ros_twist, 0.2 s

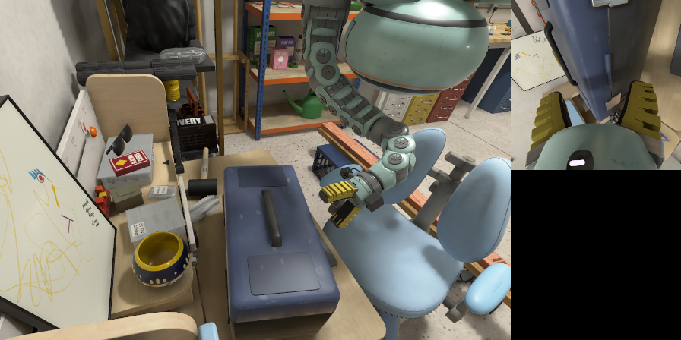R 47 400 183, 56 67 -48, -41 -27 -87, 76. Camera 41 879 649, 31 -71 -63, -90 -44 6

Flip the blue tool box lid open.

twist: {linear: {x: 0.000, y: 0.000, z: -0.060}, angular: {x: 0.00, y: 0.00, z: 0.00}}
gripper: {position: 0.075}
